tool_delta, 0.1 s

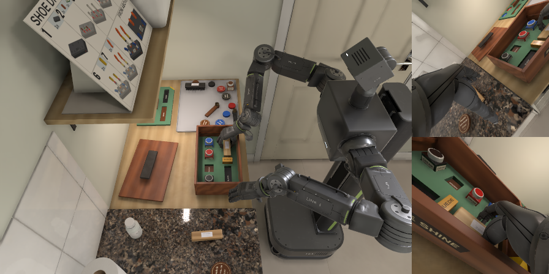R 67 1050 791, 0 100 -2, -100 0 2, 32, tips 13 17 104, 20 61 105, 5 62 105, -9 36 47, -19 35 43. L 113 898 446, 0 100 0, 97 0 -26, 81, tips 13 10 103, 18 -89 104, 3 -90 105, -11 -90 102, -24 -88 86. Base. Camera 1088, -2 78 63, 100 3 0

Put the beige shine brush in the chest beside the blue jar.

R501500478500500500503t500498500i500502500m500502500r500500500l500500500 L500500500 B500500500
